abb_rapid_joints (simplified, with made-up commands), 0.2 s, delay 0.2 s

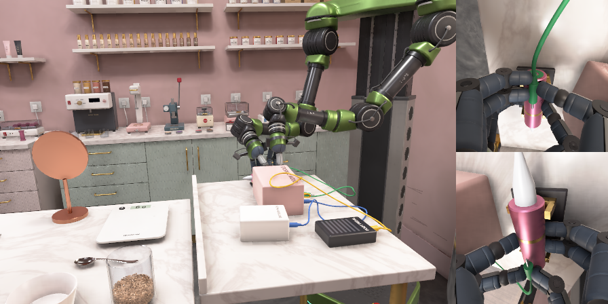R joints 11 11 90 60 -83 119, 574 -165 23, 4 42 -91, -54 -76 -37, 23, tips 0 -21 128, 12 19 129, -12 20 130. L joints -45 32 71 -38 -101 -91, 537 -147 43, 2 -8 -100, 63 77 -5, 4, tips 0 13 126, 12 -8 129, -12 -9 129. Torso joints 665. Base. Camera 1457 500 401, -70 -67 -24, -69 73 -3
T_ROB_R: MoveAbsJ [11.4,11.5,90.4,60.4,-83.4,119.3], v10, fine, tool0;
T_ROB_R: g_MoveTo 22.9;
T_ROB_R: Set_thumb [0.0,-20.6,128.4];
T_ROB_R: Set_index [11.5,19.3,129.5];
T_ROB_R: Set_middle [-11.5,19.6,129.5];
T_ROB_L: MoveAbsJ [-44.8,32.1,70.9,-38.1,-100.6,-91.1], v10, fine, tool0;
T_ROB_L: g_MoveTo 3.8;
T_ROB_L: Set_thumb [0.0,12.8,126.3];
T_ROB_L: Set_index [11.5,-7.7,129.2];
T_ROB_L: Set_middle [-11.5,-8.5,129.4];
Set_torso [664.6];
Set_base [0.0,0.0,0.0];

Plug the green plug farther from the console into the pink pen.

T_ROB_R: MoveAbsJ [11.4,11.6,90.4,60.3,-83.4,119.5], v10, fine, tool0;
T_ROB_R: g_MoveTo 8.2;
T_ROB_R: Set_thumb [0.0,-2.8,117.7];
T_ROB_R: Set_index [11.5,3.8,121.3];
T_ROB_R: Set_middle [-11.5,4.4,122.3];
T_ROB_L: MoveAbsJ [-44.7,32.1,70.6,-37.9,-100.6,-91.3], v30, fine, tool0;
T_ROB_L: g_MoveTo 0.0;
T_ROB_L: Set_thumb [0.0,9.6,126.5];
T_ROB_L: Set_index [11.5,-3.5,128.0];
T_ROB_L: Set_middle [-11.5,-4.9,128.0];
Set_base [0.1,0.1,0.0];
